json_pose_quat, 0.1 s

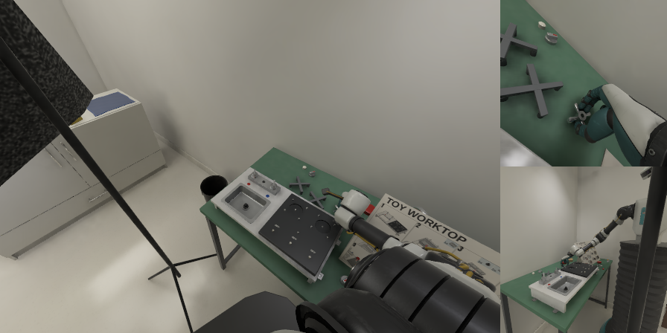R 285 -643 818, 0 0 -100, 48 -87 0, 27, tips 15 27 123, 23 69 125, 6 70 124, -10 40 65, -21 39 59. Base. Head -30 44. Camera 60 -47 1568, 62 -36 -70, -50 -87 0
{"arm": {"position": [0.285, -0.643, 0.818], "rotation": [0.002, 0.968, 0.250, 0.000], "gripper": 0.027, "thumb": [0.015, 0.027, 0.123], "index": [0.023, 0.069, 0.125], "middle": [0.006, 0.070, 0.124], "ring": [-0.010, 0.040, 0.065], "little": [-0.021, 0.039, 0.059]}, "base": [0.000, 0.000, 0.000], "head": [-0.525, 0.767]}

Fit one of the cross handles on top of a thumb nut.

{"arm": {"position": [0.285, -0.643, 0.817], "gripper": 0.040, "thumb": [0.015, 0.020, 0.124], "index": [0.024, 0.074, 0.126], "middle": [0.006, 0.074, 0.126], "ring": [-0.010, 0.040, 0.066]}, "head": [-0.523, 0.767]}
